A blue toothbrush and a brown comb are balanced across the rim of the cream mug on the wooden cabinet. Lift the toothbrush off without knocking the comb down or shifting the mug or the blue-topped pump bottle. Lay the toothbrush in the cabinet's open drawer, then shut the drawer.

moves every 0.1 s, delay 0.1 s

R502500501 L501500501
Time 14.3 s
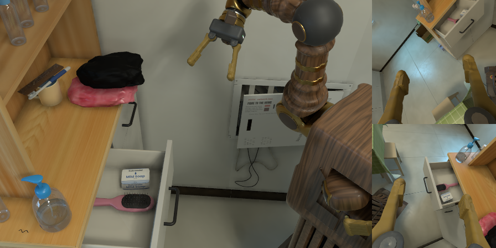C545 R510648445459562434414496550100e564593418 L557642322420556524548535580100e671628281

R498500502
R493502504501501500492
R481507507503502500500
R467513511504503501491
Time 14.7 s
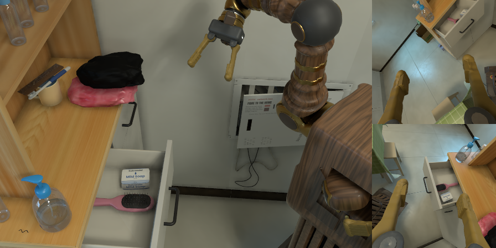C545 R509648445458563434414496551092e563593418 L557642322421556524548535580100e671628281

R452519515506504501500
R439523518506505501491e446516499
R430527520507506501500e440521499
R425529521508507501491e438525500
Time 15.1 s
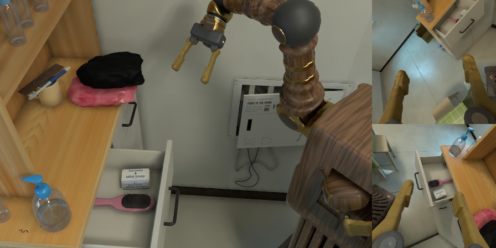C545 R494654449456566439416493553074e554595420 L557642322420556524548535580100e671628281

R423530522509507501500e440528501
R423530524510507502491e443531501
R423529526512508503500e445534499
R424529528514509504494e448537496
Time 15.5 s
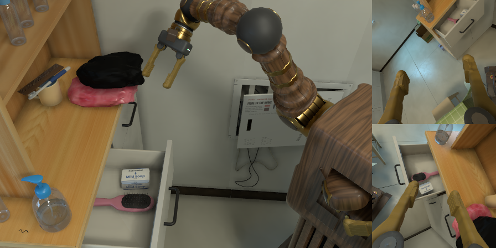C545 R471663455452571449419487558056e537601423 L557642322420556524548535580100e671628281

R424528531519511504500e451540492
R425527535523512505496e453544487
R427526540529513506500e455548482
R428525545534514508496e457554478
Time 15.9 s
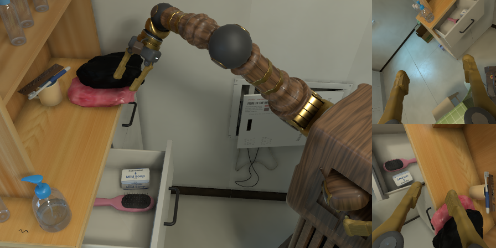C545 R448672464445578468426473562047e523611424 L557642322420556524548535580100e671628281

R431523548538515508500e459560475
R433521550540516509496e460567475
R436519551542516509500e462574477
R439517552543517510497e463582483
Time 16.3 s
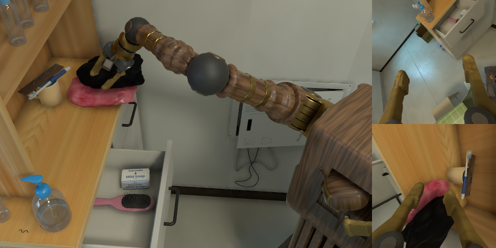C545 R426679478438578507438445556039e511625419 L557642322420556524548535580100e671628281

R443515549541516509500e466587492
R449514545538514509500e470588502
R458511535531511507500
R470508526524508506500
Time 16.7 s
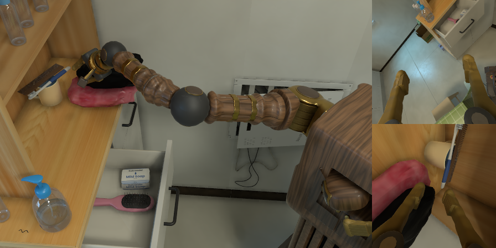C545 R408684493437561547451421537036e501647417 L557642322420556524548535580100e671628281

R482504515515505504500
R492501508
hold
R501499502502500501500
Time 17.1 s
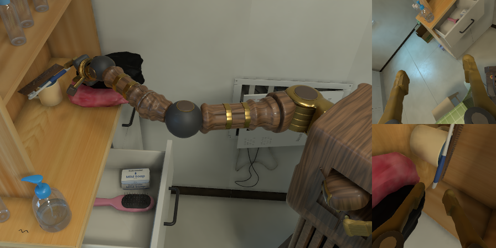C545 R402686498438550560456414526036e497660420 L557642322421556524548535580100e671628281

hold
hold
R503499501500499500497
R501500503
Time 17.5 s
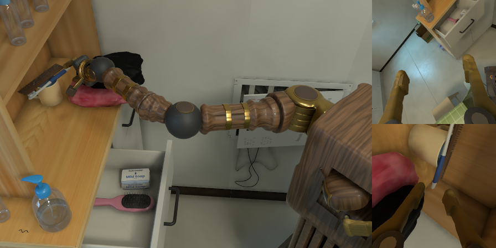C545 R401686498438549561457413525036e497661420 L557642322421556524549535580100e671628281

R497503506500499501495
R491508512
R484513518500499501500
R480516523499499501500
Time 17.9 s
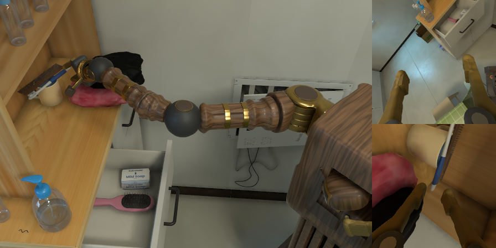C545 R399688500437549561457413525030e496662422 L557642322421556524549535580100e671628281

R479517524499499501497
R484515520
R490512515500499501500
hold
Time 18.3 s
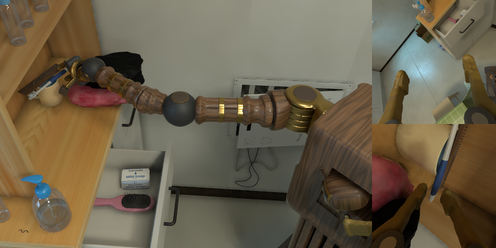C545 R392693506437549560457413525027e494667437 L557642322421556524549535580100e671628281

hold
R504500501
R505499500500499500480
hold
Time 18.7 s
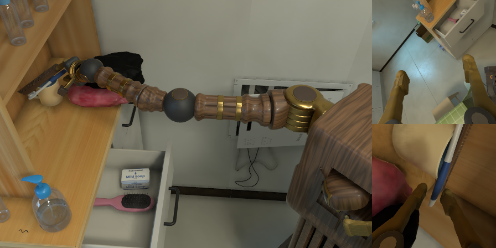C545 R390694508436548560457413525027e494669442 L557642322421556524549535580100e671628281

hold
hold
hold
hold
R509495498499500501500
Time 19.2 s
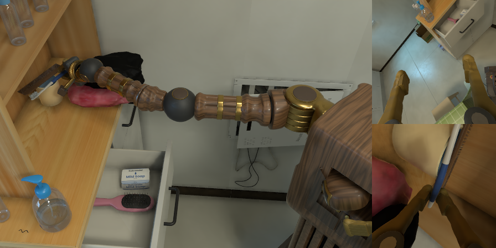C545 R390694508436548560457413524009e494669443 L557642322421556524549535580100e671628281

R512491495
R517484491
R521479487e501494466 L502499501
R528474480e504488454
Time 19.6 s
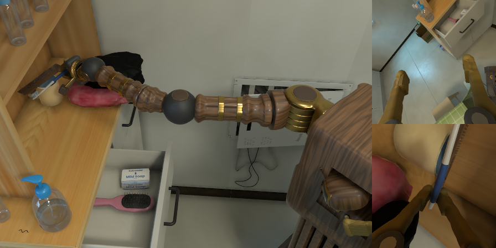C545 R392692506436548559458413525008e494667439 L557642322421556524549535580100e671628281

R534471473e507486445
R542472462498501496500e512482439
R547476452495503491500e516484439
R550488442491505484500e518489444
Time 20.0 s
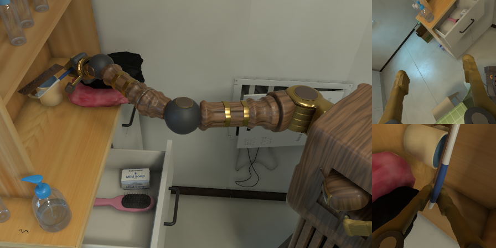C545 R401684498436550559457414526008e497660423 L557642322421556524548535580100e671628281

R550500435488507478500e516497453
R550513431485510473500
R549520429483511470500
R548525429483512468500
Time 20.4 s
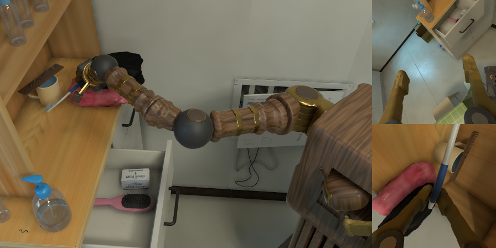C545 R415684478453569555441429539008e503655406 L557642322421556524548535580100e671628281

R548525428483512468500e504504490
R549523428484511469500e504506491
R550520427485510471500e505505490
R551517427486509474500e508505486
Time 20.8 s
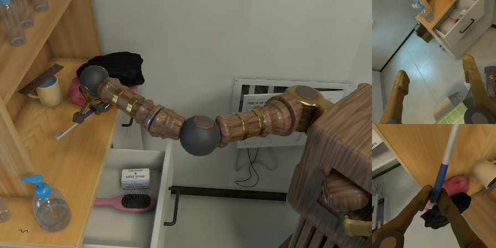C545 R429692456484588545428458556008e506654400 L557642322421556524548535580100e671628281

R551514427487509476500e509506485
R551513426488508478500
R551513427489508478500
R551513427489508479500
